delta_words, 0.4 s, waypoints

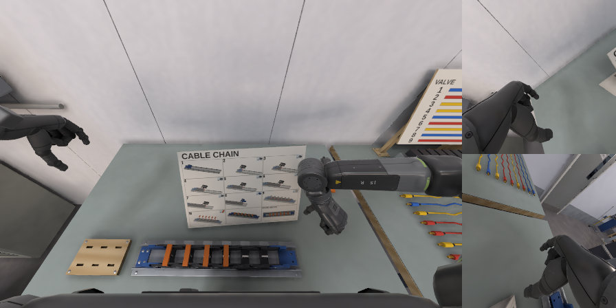R 306 541 182, 0 100 -1, 78 -1 -63, 59, tips 14 -4 124, 15 97 125, 7 43 74, -10 40 66, -22 39 60. L -400 293 269, 0 100 1, -1 1 -100, 48, tips 15 -3 124, 15 -90 126, 7 -43 74, -10 -40 66, -22 -39 60. Base. Head 0 48. Camera 627, 0 74 67, 100 0 0

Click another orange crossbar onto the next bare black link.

R right 95 away 90 ccw 20 close 1t500500500i500500500m500500499r500500499l500500500 L right 1 open 1t500500500i500500500m500500500r500499500l500500500 B500500500 E500500
